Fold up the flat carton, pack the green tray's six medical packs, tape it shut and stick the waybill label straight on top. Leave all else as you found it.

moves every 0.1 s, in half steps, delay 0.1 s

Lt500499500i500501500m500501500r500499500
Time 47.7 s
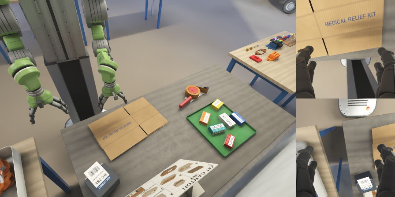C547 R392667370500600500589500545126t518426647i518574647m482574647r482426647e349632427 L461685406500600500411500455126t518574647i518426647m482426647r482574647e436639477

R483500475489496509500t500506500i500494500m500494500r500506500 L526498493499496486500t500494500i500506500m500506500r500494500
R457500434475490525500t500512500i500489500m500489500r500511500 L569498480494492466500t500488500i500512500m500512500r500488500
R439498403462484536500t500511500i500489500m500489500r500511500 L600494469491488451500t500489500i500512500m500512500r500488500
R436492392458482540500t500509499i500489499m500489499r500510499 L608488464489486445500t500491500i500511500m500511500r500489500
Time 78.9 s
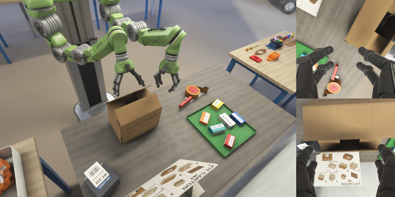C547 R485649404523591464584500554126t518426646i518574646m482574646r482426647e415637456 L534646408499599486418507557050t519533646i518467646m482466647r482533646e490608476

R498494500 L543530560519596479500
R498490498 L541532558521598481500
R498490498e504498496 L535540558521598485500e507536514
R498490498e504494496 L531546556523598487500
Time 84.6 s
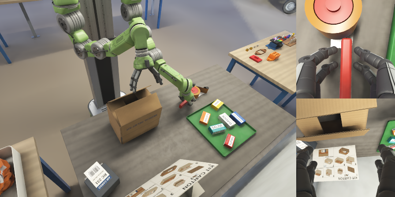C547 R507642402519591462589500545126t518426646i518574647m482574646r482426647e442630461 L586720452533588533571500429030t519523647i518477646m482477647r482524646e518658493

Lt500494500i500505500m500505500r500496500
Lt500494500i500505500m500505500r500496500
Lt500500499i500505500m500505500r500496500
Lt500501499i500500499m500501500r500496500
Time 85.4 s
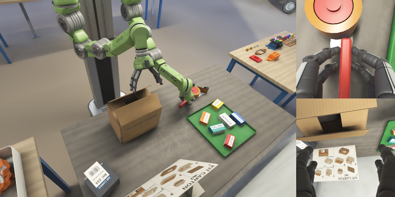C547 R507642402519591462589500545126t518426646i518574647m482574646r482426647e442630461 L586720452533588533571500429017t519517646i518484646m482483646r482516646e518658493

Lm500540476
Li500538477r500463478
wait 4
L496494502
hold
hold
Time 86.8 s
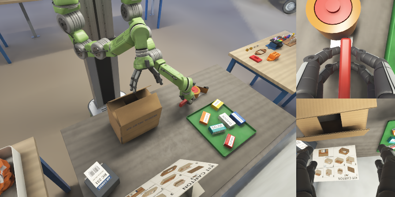C547 R507642402519591462589500545126t518426646i518574647m482574646r482426647e442630461 L586716452533589533571500429015t519515646i518484646m482484646r482515645e518659493

R498498502515512491500t500510500i500491500m500491500r500508500 L495404480492492500500
R500498502529522482500t500513500i500488500m500488500r500512500 L492396460484486501500
R502498502544534472500t500511500i500489500m500489500r500511500 L489392435474482501500
R504496502552540469500t500507500i500489499m500489499r500511499 L482398421468478502500
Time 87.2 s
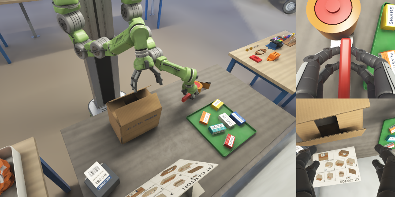C547 R508642403522593470592491538115t518435646i518566647m482566647r482434647e441626459 L586699448531591528574495433015t519515646i518484646m482484646r482515645e520655491

R504492502554542467500t500505500i500489500m500489500r500511500 L477400411466478502500
R502490502554540467500t500504500i500489500m500488500r500511500e476488463 L471404406466478502500
R500490504552538467500t500505500i500495500m500494500r500505500e476506467 L463410406466478502500
R500492504550538469500t500507500i500495500m500495500r500504500 L457410406464476502500
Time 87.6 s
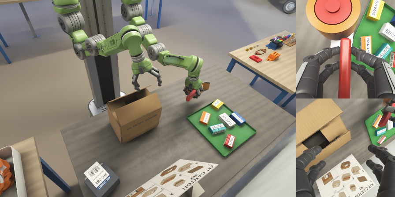C547 R510641404538592496592462502093t518444647i518552647m482552647r482448647e436620453 L582680429526596509583482448015t519515646i518484646m482484646r482515645e522642484

R502492506548536470500t500508500i500496500m500496500r500504500e473518481 L451414407466478502500
R502492506548534470500t500501500i500493500m500492500r500507500e473526485 L449416409466478502500
R504494506546532472500t500510500i500478498m500477498r500523498 L445418409466478502500
R504494506542532472500t500501500i500499500m500501500r500501500 L443418409468478502500
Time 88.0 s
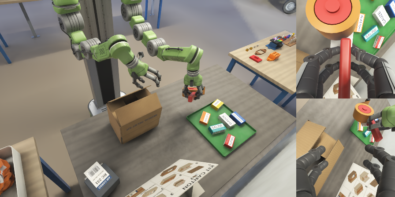C547 R511640405558580514578450463080t518451647i518547647m482546647r482453647e430624450 L573663409524596488591474468015t519515646i518484646m482484646r482515645e520631478

R504498508539532474500t500506500i500495500m500497500r500505500 L439420413468480502500
R506502508539530476500t500498500i500510501m500511501r500489501 L436420415468480500500
R506506508537528476500i500507500r500493500 L432422416468480500500
R506508508535526478500m500506500 L428422416468480502500
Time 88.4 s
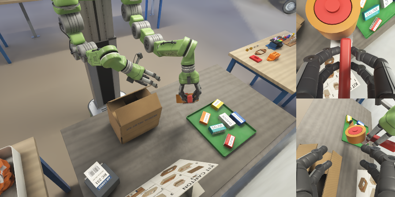C547 R513639406575563519557453433068t518456647i518540647m482540647r482460647e424631451 L561648389525592470595470489015t519515646i518484646m482484646r482515645e514621472

R506510508533524480500 L424426422468480502500
R508510508531524480500 L420426424468482500500
R506510506529524480500 L414426429470482500500
R506512506529522482500 L407426435470482502500i500540474r500465480
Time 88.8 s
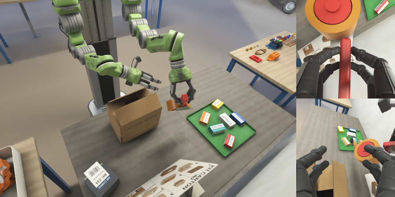C547 R515640407587547518537464414076t518454647i518546647m482546647r482454647e420638456 L546633371529583453595472509015t519515646i518484646m482484646r482515645e505613467

R506512506527520483500e491552514 L401428443472482503500e466476490
R506512508525518485500 L396434450472482503500
R506512508521516485500 L390434464472482501500
R508512508521516487500 L383440478474484501500
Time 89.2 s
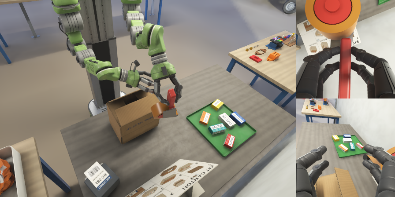C547 R517642407594533512520479404076t518454647i518546647m482546647r482454647e417647460 L527618358535573441594477527015t519515646i518484646m482484646r482515645e493607463

R508510508519514489500 L378444498474484501500
R508510508517512489500 L377450516474484503500
R508510506513512491500 L376456533476486503500
R510510507512510493500 L381458546478486503500
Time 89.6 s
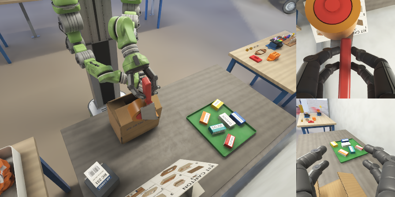C547 R518645408597524506509491401076t518454647i518546647m482546647r482454647e414651465 L502607355542562433590484541015t519515646i518484646m482484646r482515645e477611462

R510508509510508495500e502528504 L383460556480486501500e421532518
R510508509508506494500e502526504 L387458562482488501500e421524522
R512506509504506494500 L388454564482490501500
R512506507504504496500 L399454561486490501500
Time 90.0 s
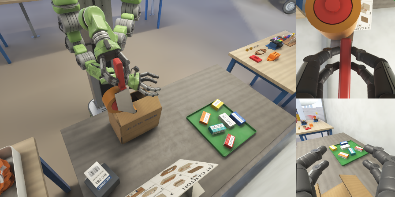C547 R520647409598519502503498400076t518454647i518546647m482546647r482454647e414656467 L478599365547552428586493551015t519515646i518484646m482484646r482515645e460619465

R508502506 L434468541492494502500
L475486519
hold
L508498502500500500500
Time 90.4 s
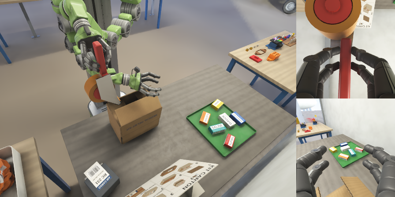C547 R521647409599517501501500400076t518454647i518546647m482546647r482454647e414657468 L463593373550547427583497555015t519515646i518484646m482484646r482515645e450620468

hold
L500496506
R498496506
R500494506
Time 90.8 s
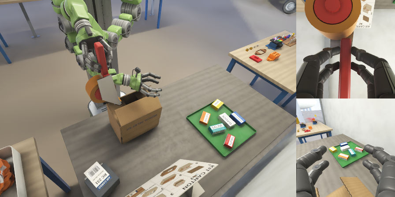C547 R522648409599517501501500400076t518454647i518546647m482546647r482454647e414657468 L465593372550547427583497555015t519515646i518484646m482484646r482515645e450620468

R502496506
Li500540474m500539477r500465481
hold
hold
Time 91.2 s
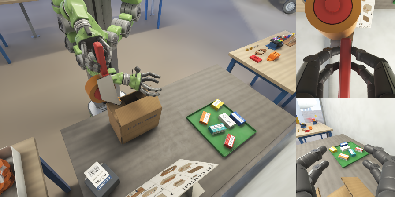C547 R522647409599517501501500400076t518454647i518546647m482546647r482454647e414657468 L464593372550547427583497555015t519515646i518484646m482484646r482515645e450620468

B498496500
B492486499
B484472498
B478462497
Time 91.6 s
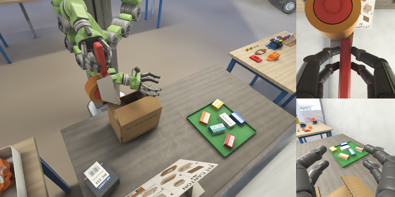C547 R521648409598518501501500400076t518454647i518546647m482546647r482454647e412657468 L464593372550547427583497555015t519515646i518484646m482484646r482515645e448620468

B477461497
B482468497
B490483498
hold
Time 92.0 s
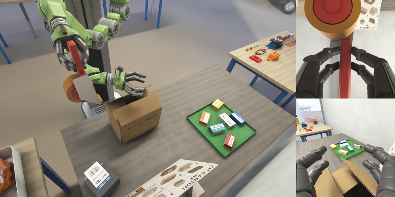C547 R499647408599516500500500400076t518454647i518546647m482546647r482454647e394657467 L441593371550547427584496554015t519515646i518484646m482484646r482515646e430620467

hold
hold
hold
hold
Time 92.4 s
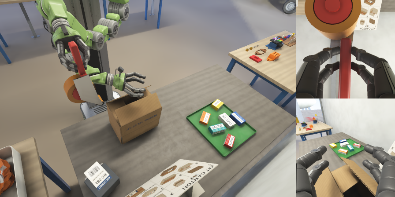C547 R503648408598518500500500400076t518454647i518546647m482546647r482454647e394656467 L446593371549547427584498555015t519515646i518484646m482484646r482515646e430620467

hold
hold
hold
hold
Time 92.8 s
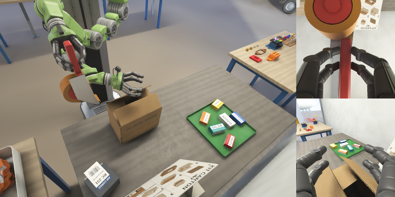C547 R499647407599517500500500400076t518454647i518546647m482546647r482454647e393657467 L441593371549547427584496554015t519515646i518484646m482484646r482515646e429620467

hold
R504498504 L504538504
R504500504 L504580504
R508508504500498500500 L510606503500498500500
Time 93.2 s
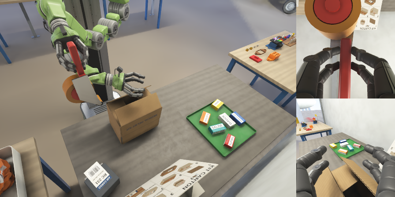C547 R501648407598517500500500400076t518454647i518546647m482546647r482454647e393656467 L443595371549547427584497554015t519515646i518484646m482484646r482515646e429622467

R510522503 L516598505
R512544505 L520594509
R510564505 L517590513
R506578506 L515582515
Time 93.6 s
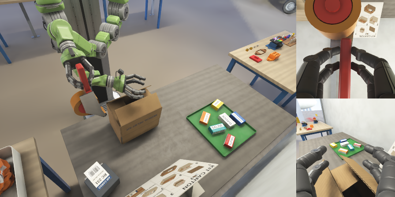C547 R502652407599517501501501400076t518454647i518546647m482546647r482454647e394658467 L446617371550547427583497555015t519515646i518484646m482484646r482515646e432639472

R504578504498500500500 L513576515t499471484i501541473r501466482
R502570504 L515560513
R502560502r500501500 L517548513
R502554502 L517536513
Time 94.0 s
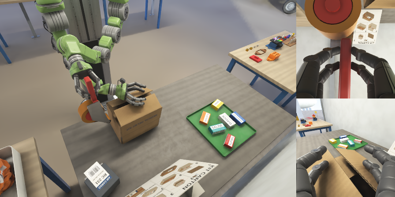C547 R503667408599517501501500400076t518454647i518546647m482546647r482453647e394663468 L448633373550547427583497555015t518515646i518484646m482484646r482515646e435651477

R502552502 L515532513
R500538504 L510518509
Rm500502500
R500520504
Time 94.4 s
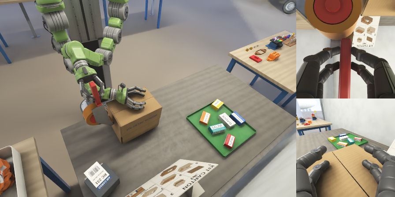C547 R504673408599516500500500400076t518454647i518546647m482544646r482455647e393665468 L451640375550547427583497555015t518515646i518484646m482484646r482515646e438657480

Rr500498500
Rm500503501
hold
Rm500504501 L504496502
L504498502
Rm500505500r500497500
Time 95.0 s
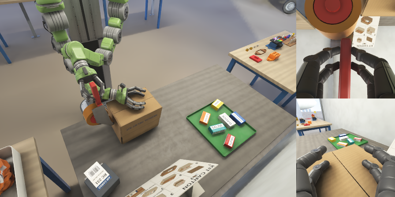C547 R503673408599516500500500400076t518454647i518546647m482544647r482455647e393665468 L451640375550547427583497555015t518515646i518484646m482484646r482515646e438657480

hold
hold
Rm500506500r500497499 L508496504504504492500
L512496507511508483500
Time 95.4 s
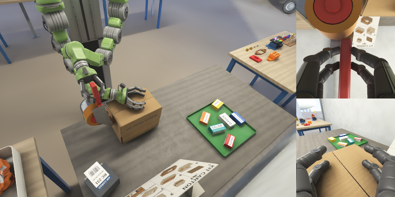C547 R503673408599516500500500400076t518454647i518546647m482544647r482455647e393665468 L452640375550547427583497555015t518515646i518484646m482484646r482515646e438657480

Rr500496499 L515498511515510479500
Rm500507500 L515496511515510479500t500471483m500537478r500464480
Rr500496500 L515490511513510483500i500540474m500535479r500462478
L513480511509506486500t499470483m500532482
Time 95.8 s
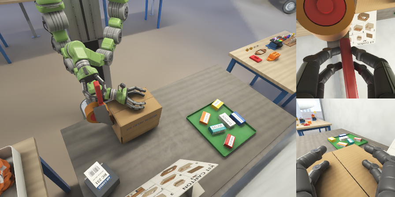C547 R504673408599516500500500400076t518454647i518546647m482544647r482455646e393665468 L454640376551547428586482548015t519516646i518484644m482489645r482520648e439657481

L513470511504502492500
Rm500508500 L514460509502500496500
L514454509500498500500
L514454509498496502500i501540476m501530483
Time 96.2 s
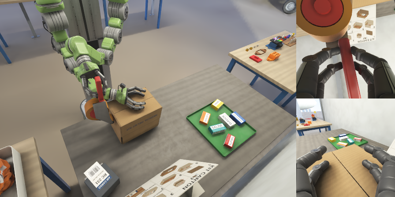C547 R504673408599515500500500400076t518454647i518546647m482545647r482455646e393665468 L455634377549547427587481546015t520515646i518484644m482489644r482520648e439656479

Rm500509500r500496500 L517458513491494510500
L523464515487490519500m501530483r501459476
Rr500495500 L531476520485488525500m501531483r501457474
Rm500508499 L533484522485490523500m501533482r501459476
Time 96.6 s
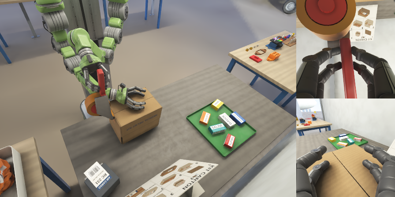C547 R504673408599516500500500400076t518454647i518546647m482546647r482455646e394665468 L458626379548547425585496552015t519515646i518484644m482486645r482518647e440653478

L541494528489494517500i501540476m501535480r501462477
R500516504t500503500i500497500m500502500r500501501 L546500532493498512500
R500504504t500508500i500492500m500493500r500508500 L543502528496500506500
R496492506500502504500t500512500i500488500m500488500r500510500 L535502522498500504500
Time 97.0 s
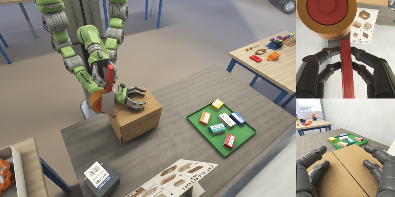C547 R504673408599516501501500400074t518455647i518545647m482547647r482456647e394665468 L466625385544546423583510554015t519515646i518483645m482486646r482517647e445656479

R477488513500510504500t500505500i500495500r500505500 L533502520
R455486524500522502500t500505500i500495500m500495500r500505500 L535502524500498500500
R434490533500530500500t500501500i500499500r500501500 L536504530500500500500i501540476m501534481r501460477
R428494536498534498500t500506499i500492499m500494499r500508499 L536506530500500502500
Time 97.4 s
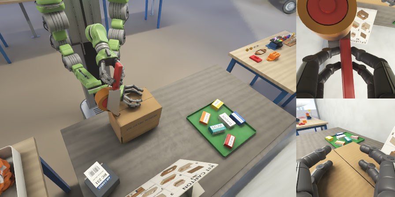C547 R497672410598518491490500400057t518464647i518536647m482537647r482463647e389666474 L473624389543546422583514554015t519515646i518484645m482486646r482517647e450658481

R432500534498532498500t500501500i500498500m500498500r500502500 L542506530500500502500
R444508527500528500500t500505499i500493499m500493499r500507499 L548506531498500504500
R467518516500518500500t500499500i500502500m500500501r500499500 L560506537496502506500
R488524507 L570508544496502508500
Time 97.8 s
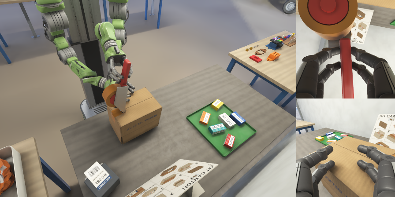C547 R484672416594518470470500405047t518468646i518531646m482532646r482468646e375666491 L481625395541546421583518553015t519515646i518484645m482486646r482517647e455661484

R500520502 L583508554493500510500
Rm500502500 L589510559493500512500
R502518502m500503500r500497501 L593512561491502514500
L595512561491502514500
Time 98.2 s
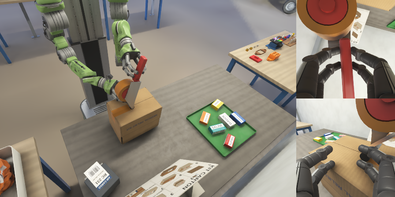C547 R483673416593516468468500405052t518467646i518534646m482532647r482468646e373667493 L497625406537544418581527551015t519515646i518484645m482486646r482517647e466666490

Rm500504500 L597518561489500515500
Rr500496501 L597524561487500519500i501540477m501535480r501461476
Rm500504500 L597530563487500521500
Rm500504500r500495501 L599530563487502519500
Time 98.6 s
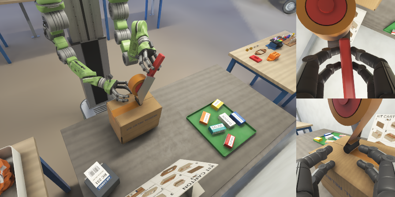C547 R483673416594516469468500405052t518467646i518534646m482532646r482468646e373667493 L516628418530541414577543547015t519514646i518483645m482486646r482518647e479670501

Rm500505500 L599532563485502519500
Rr500494501 L599532563485500519500
Rm500505501 L599532563487500521500
Rm500505501r500493501 L595530559487500519500
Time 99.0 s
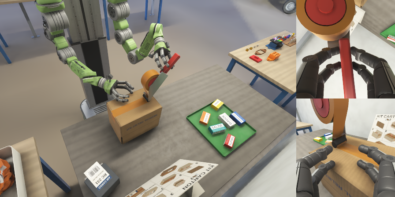C547 R483673416594516469468500405052t518467646i518534646m482533646r482468646e373667492 L535634431523535409569560540015t519514646i518483645m482486646r482518647e488675515

L580530548487500519500
Rr500492502 L558528535487498521500i501540477m501534481r501460475
Rm500506501 L541520526486494531500
Rr500491502 L533514522488490539500
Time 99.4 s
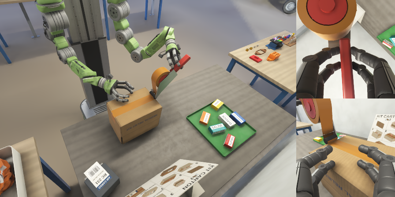C547 R484673416594516468468500405052t518467646i518534646m482533646r482468646e373667493 L550639440518529406557575534015t519515646i518484645m482486646r482517647e493677524

L527524517488492531500i501540476m501538478r501463478
Rr500490502 L523534515491496518500i501542473m501540476r501466480
Rr500490501 L513536511496500508500
L504516504496500504500
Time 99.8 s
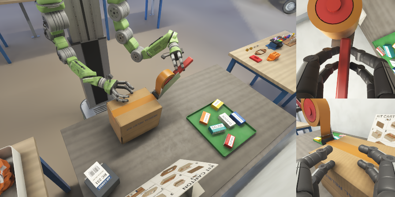C547 R483673416594516469468500405052t518467646i518534646m482534647r482468647e373667493 L555645444516526405541586531015t518514645i518483646m482483647r482514645e493678528

Rr500489501 L498508498495498510500
L496502498495496518500
Rr500489501 L494500498495496522500
Rr500488501 L494502498493496522500
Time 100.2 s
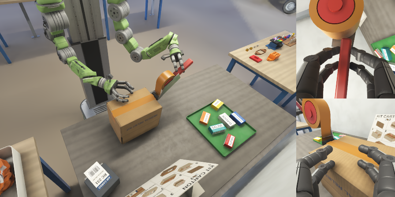C547 R484673416593516468468500405052t518467646i518534646m482534647r482468647e373667493 L556647444516526405534589530015t518515646i518484646m482483647r482514645e491679529

L494512498493498516500i501540474r501468482
L496522498
Rr500487501 L496526498i501541473r501470484
L496528498
